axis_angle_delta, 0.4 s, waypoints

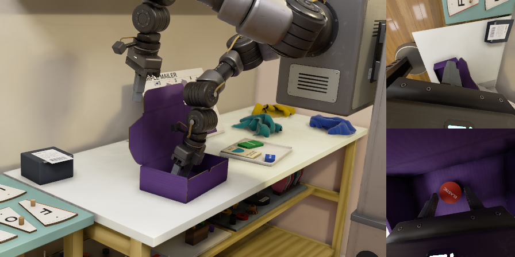R 500 32 825, 32 2 -95, 7 -100 0, 62. L 486 257 1113, 17 1 -99, 91 -40 15, 0. Camera -382 1250 1390, 55 -80 -26, -81 -58 6

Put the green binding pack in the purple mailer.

right position: 0.0 -1.0 9.2; rotation: 0.10 -0.08 0.99 1.5
left position: 0.0 0.0 0.0; gripper: 0.0
